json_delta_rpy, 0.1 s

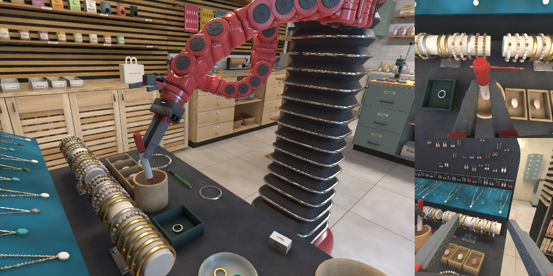R 655 -276 252, 96 29 -7, 29 -96 -1, 80. L 792 25 147, 60 10 -79, 14 -99 -1, 16. Camera 1012 511 385, -61 -71 -36, -77 64 4

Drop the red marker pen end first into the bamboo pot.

{"left": {"position": {"x": -0.7, "y": 0.0, "z": -10.0}, "grip": 0.00}}
